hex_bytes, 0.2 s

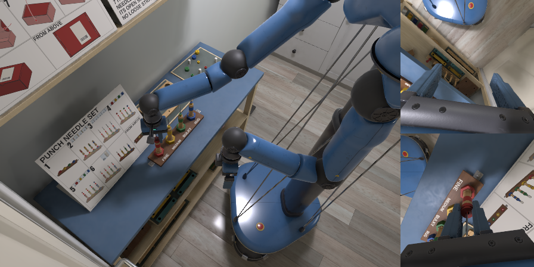R -149 1012 635, 1 100 0, -98 1 -18, 22. L 121 960 465, 0 100 0, -1 0 -100, 94. Base. Camera 1143, 2 84 55, 100 -3 0

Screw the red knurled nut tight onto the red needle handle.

800800800800800800DE8800800800800800800000800800800
